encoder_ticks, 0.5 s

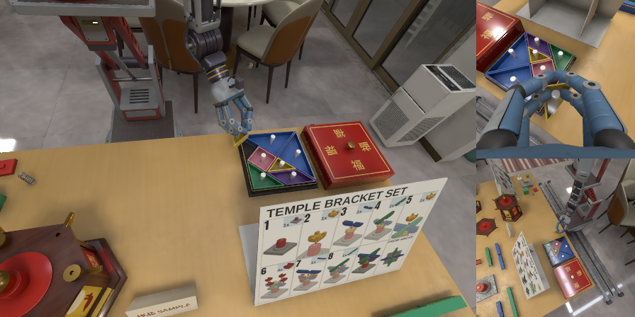R joints -51 61 119 21 -46 89, 553 429 135, 62 36 -69, 51 -86 1, 0, tips 18 -7 146, 18 5 146, -18 14 146, -18 -14 146. Torso joints 612. Base. Camera 955 274 623, -51 21 -83, 21 97 11
1463,2739,3399,2292,1530,3064,0,18,-7,146,18,5,146,-18,14,146,-18,-14,146,612,0,0,2048

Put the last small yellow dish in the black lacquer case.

1454,2802,3310,2239,1552,3061,0,18,-5,145,18,2,145,-18,10,145,-18,-10,145,612,0,0,2048
